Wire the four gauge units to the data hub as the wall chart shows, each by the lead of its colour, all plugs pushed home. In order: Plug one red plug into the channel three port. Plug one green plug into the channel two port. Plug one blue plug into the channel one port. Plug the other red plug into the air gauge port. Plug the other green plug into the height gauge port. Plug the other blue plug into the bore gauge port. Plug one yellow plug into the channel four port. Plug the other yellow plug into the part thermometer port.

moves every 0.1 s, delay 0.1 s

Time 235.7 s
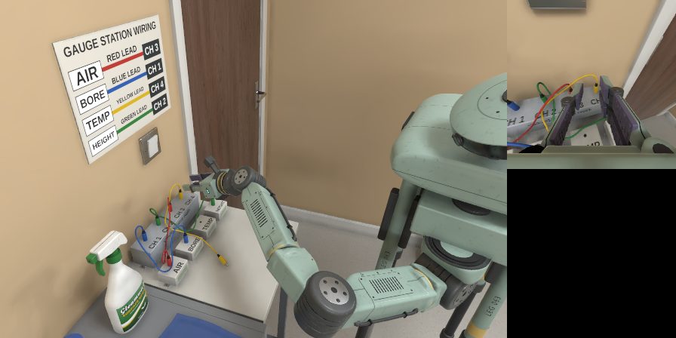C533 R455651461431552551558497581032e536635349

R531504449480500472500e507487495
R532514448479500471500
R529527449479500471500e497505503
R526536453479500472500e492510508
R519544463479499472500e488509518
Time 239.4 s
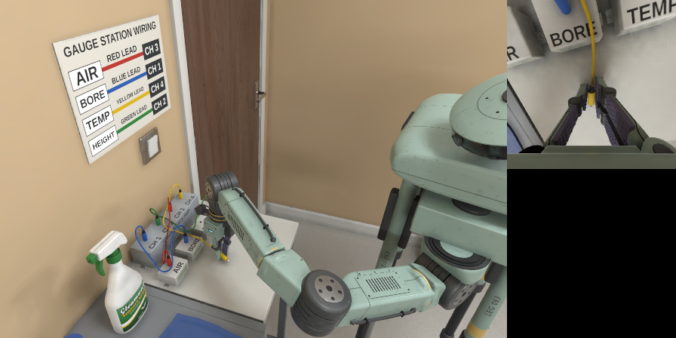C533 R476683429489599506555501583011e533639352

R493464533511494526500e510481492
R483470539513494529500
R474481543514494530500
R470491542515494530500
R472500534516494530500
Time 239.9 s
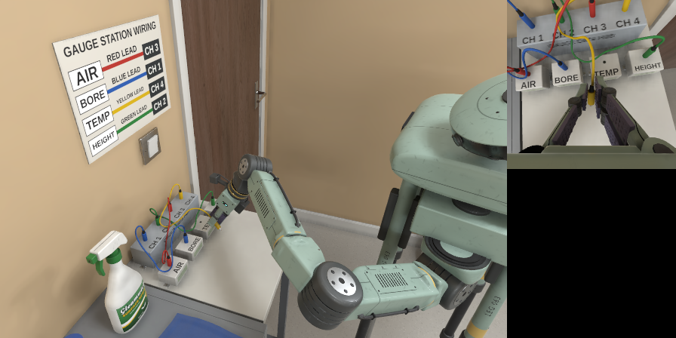C533 R468668449442578521543507590011e534635353

R476506524517495530500
R485510513517497530500
R493512506517497529500
R499510502513498522500
R500507500508499514500
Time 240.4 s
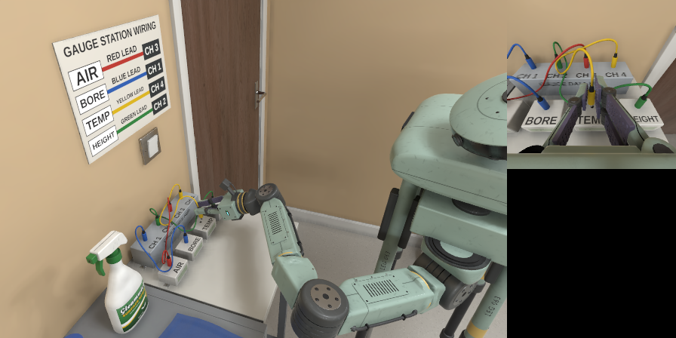C533 R459671458410530532534499594011e531653349

R499504499504499507500
hold
R500502500
hold
hold
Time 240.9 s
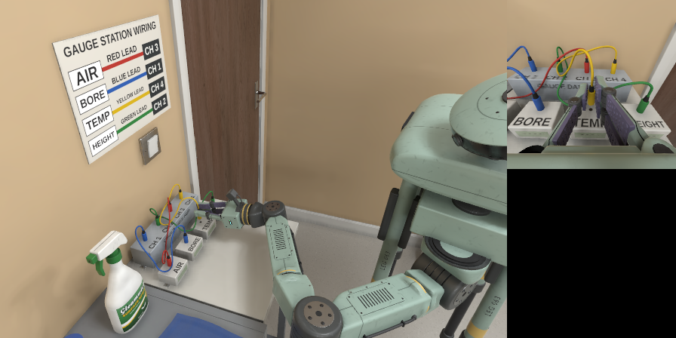C533 R459673458408520533533498594011e531657349

hold
R501501499
R501503499501500501500
R501505499
R500506500
R500506500
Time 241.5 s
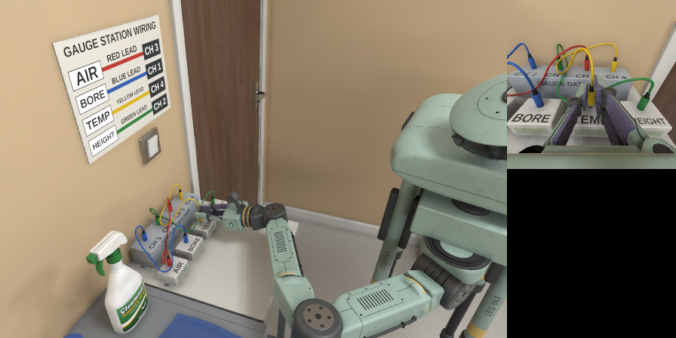C533 R460674458407519533533497594011e531659348

R500507500
R500510500
R500514500499500497500
R499516500
R499517500499501496500
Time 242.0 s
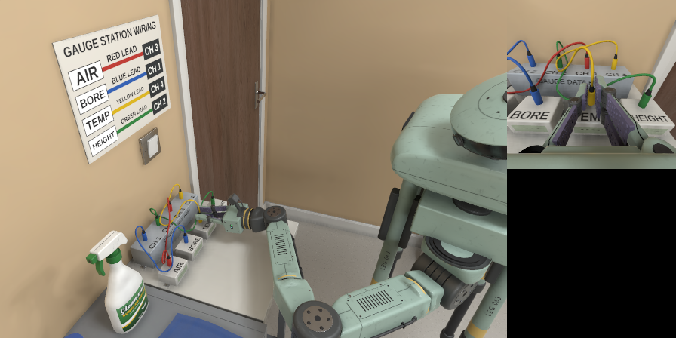C533 R460677458407518533533497594012e531661349

R500514500
R500513500
R500508500499500497500
R499501500499500499500
R500500500
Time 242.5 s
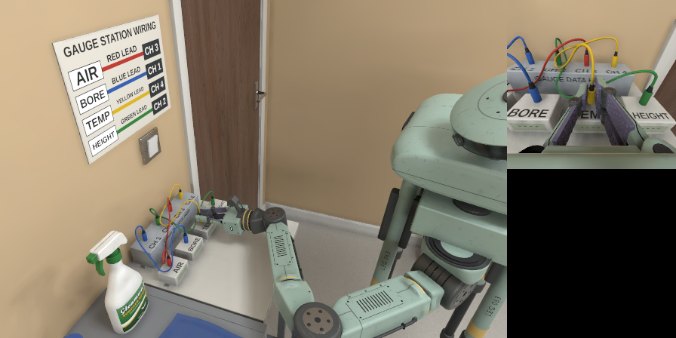C533 R460677458408519534534497594011e531661348

hold
hold
R500500500500499500514
hold
R500500500500500500500
hold
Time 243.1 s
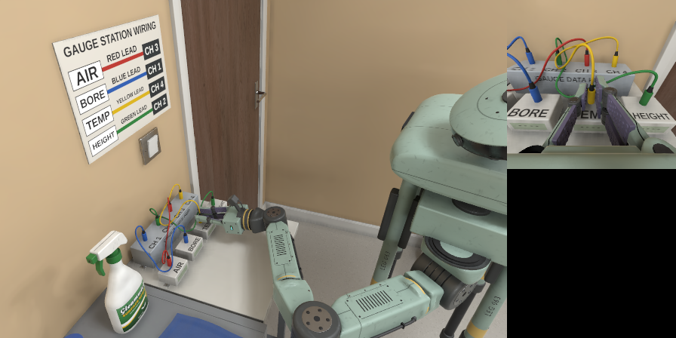C533 R460677458407519533533497594020e531661348

hold
hold
R501500499
R505500498
R510498497
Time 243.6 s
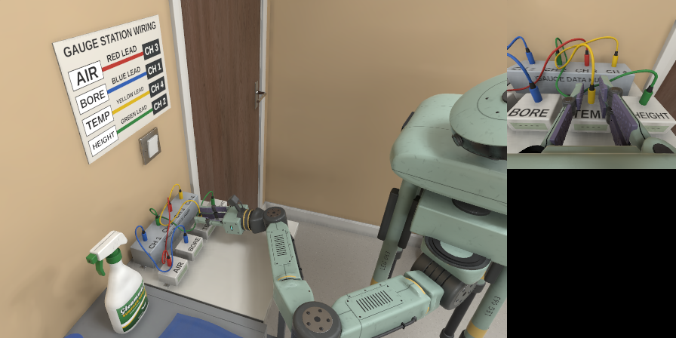C533 R461677457408519533533497594026e531661348

R515494495
R519485492499500497500e505483492
R522473490497500492500e508465491
R530467487495500488540e512457488
R541472480494500486540
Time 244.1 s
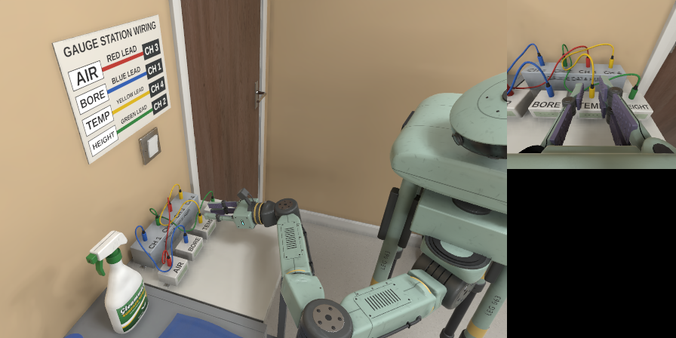C533 R472667452410530532533497594027e535648343

R549478474493500486540
R553485471493500485540
R542492477494500486540
R524497487495500488540
R509499496496500491540
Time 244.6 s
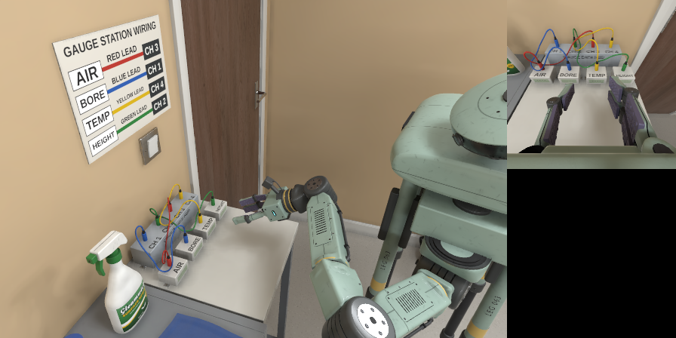C533 R495660440420554528533500594067e545635333

R502500499498500496540
R500500500499500499540
R499500500500500499535
hold
R500500500
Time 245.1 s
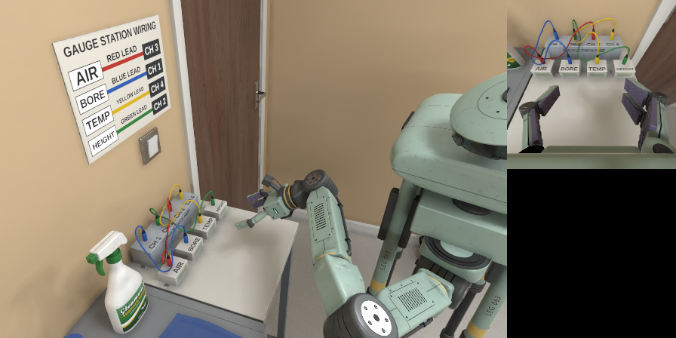C533 R495660440423557527533500594111e545634334

hold
hold
hold
hold
hold
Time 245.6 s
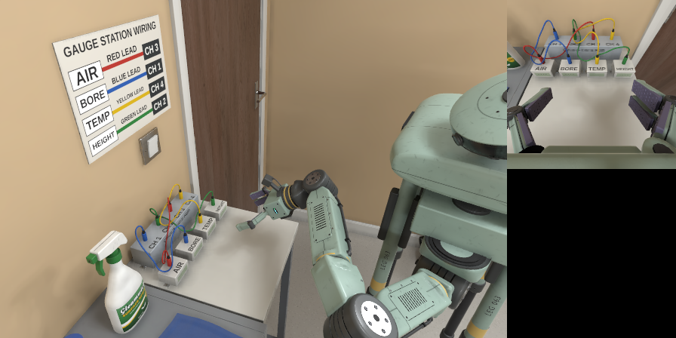C533 R495660440423557527533500594120e545634334

hold
hold
hold
hold
hold
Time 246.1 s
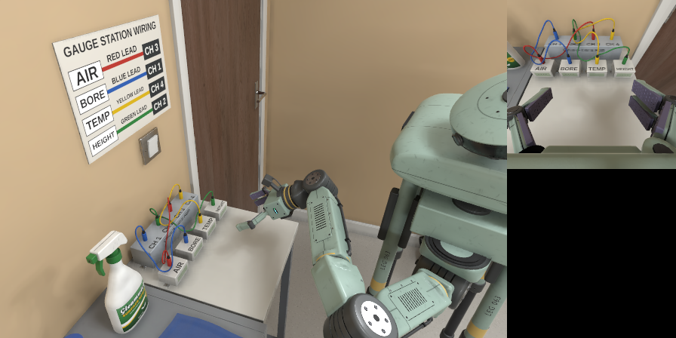C533 R495660440423557527533500594120e545634334

done
